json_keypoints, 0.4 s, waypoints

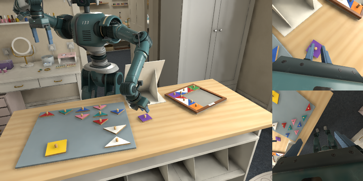R 417 17 404, 0 0 -100, 0 -100 0, 110. L 308 587 62, -57 10 -82, 18 98 0, 23. Base. Camera 1074 1006 613, -76 -47 -45, -51 86 -4
{"right": {"points": [416.6, 17.5, 524.5, 416.7, 82.5, 404.5, 416.7, -47.5, 404.5]}, "left": {"points": [375.5, 574.6, 159.9, 311.5, 608.2, 61.8, 303.8, 565.9, 61.7]}, "base": [0.0, 0.0, 0.000]}

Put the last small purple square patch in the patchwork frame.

{"right": {"points": [416.0, 17.7, 524.5, 416.0, 82.7, 404.5, 416.0, -47.3, 404.5]}, "left": {"points": [375.4, 573.2, 130.3, 310.2, 606.3, 32.7, 302.9, 563.9, 32.7]}, "base": [-0.2, -0.1, 0.000]}
